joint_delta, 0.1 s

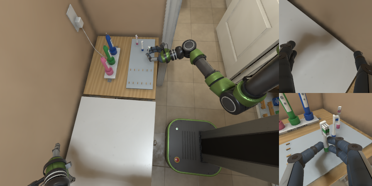R joints 60 -14 99 74 -75 15, 444 -496 54, 83 -40 -38, -44 -90 -1, 6, tips 0 -12 144, 12 11 146, -12 13 147. L joints -2 28 85 36 -68 117, 742 134 168, 39 -3 -92, 48 -85 24, 126, tips 0 75 145, 12 -74 147, -12 -74 147. Torso joints 693. Base. Camera 406 29 761, 9 -34 -93, -99 -10 -7

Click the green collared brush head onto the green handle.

R495499516496501516494t500513495i500489496m500488495 B500500500
